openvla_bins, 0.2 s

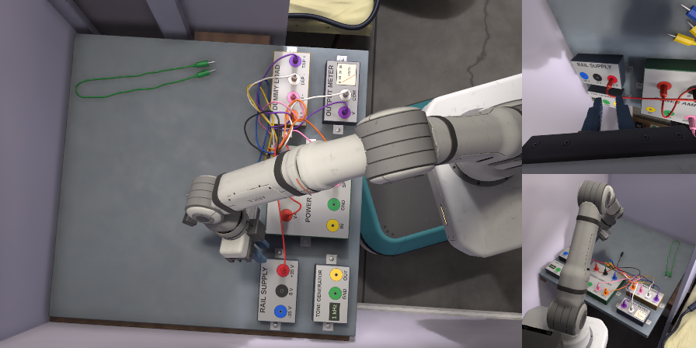R 1 156 1275, 42 50 76, 16 -86 48, 21. Base. Camera 1427, -1 -10 -100

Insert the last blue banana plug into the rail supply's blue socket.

123 113 124 101 93 119 48 128 128 128
